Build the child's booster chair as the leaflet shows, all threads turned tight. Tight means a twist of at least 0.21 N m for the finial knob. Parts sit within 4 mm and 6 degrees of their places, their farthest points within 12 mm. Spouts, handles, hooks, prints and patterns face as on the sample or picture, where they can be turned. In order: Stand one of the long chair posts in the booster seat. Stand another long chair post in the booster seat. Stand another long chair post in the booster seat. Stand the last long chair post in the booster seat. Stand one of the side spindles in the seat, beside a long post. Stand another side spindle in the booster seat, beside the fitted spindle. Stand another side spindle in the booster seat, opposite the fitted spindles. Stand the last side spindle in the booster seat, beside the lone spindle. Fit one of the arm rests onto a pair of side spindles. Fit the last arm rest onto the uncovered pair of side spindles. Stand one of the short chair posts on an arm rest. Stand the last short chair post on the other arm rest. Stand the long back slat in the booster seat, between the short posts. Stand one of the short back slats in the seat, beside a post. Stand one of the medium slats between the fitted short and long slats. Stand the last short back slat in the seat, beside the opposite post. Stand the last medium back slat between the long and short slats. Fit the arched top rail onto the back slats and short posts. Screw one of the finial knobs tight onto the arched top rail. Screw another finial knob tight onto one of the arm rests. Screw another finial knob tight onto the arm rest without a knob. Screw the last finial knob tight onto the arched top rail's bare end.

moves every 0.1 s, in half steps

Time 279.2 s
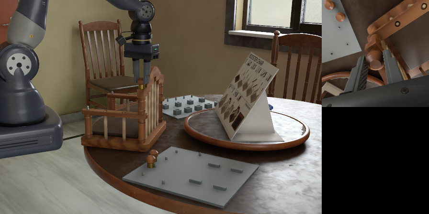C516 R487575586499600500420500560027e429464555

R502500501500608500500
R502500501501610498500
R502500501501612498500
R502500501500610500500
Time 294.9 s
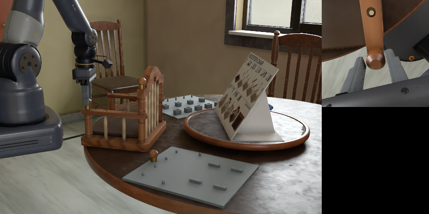C516 R439597598500600499506499400035e417464565

R501498498500388500500
R501500498500396500500
R501500498500438500500
R498500499500476500500
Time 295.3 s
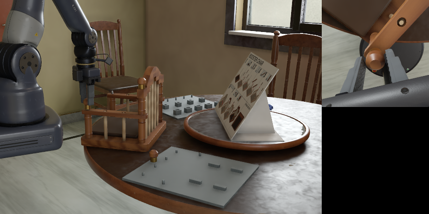C516 R439597597500600499568499427035e417464565

hold
R501500498502500501465
hold
hold
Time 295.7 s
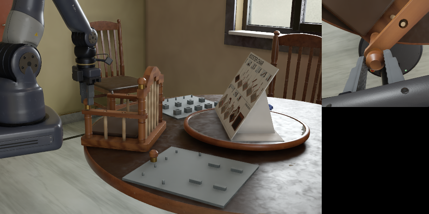C516 R439597598500600500570500428028e417464564

hold
hold
hold
R498498499500548500500
R498498499500594500500
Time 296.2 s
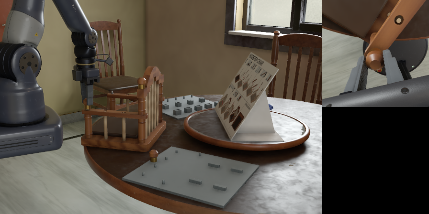C516 R439597598500600500551500414027e417464564

R498498499500610500500
R498498499500610500500
R498498499500612500500
R498498499500612500500
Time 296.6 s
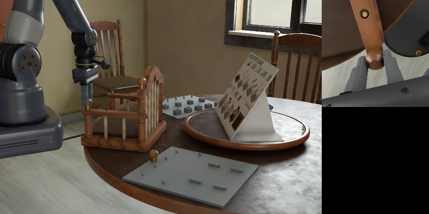C516 R439597597500600500471500404027e417464564

R498498499500612500500
R498498499499612502500
R498498499499612502500
R498498499500610500500
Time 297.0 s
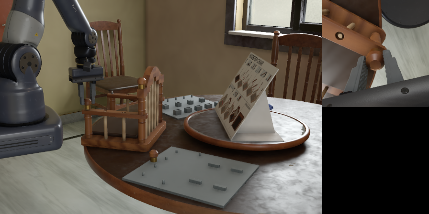C516 R439597597500600499409500458027e417464565

R498498499500610500500
R498498499500610500500
R498498499500612500500
R498498499500612500500
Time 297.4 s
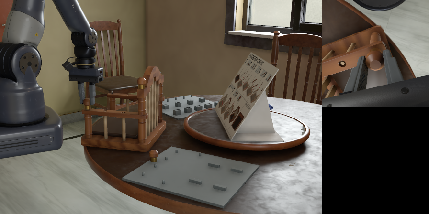C516 R439597597500600499408500540027e417464565

R498498499500610500500
R498498499500610500500
R498498499500612500500
R498498499500612500500
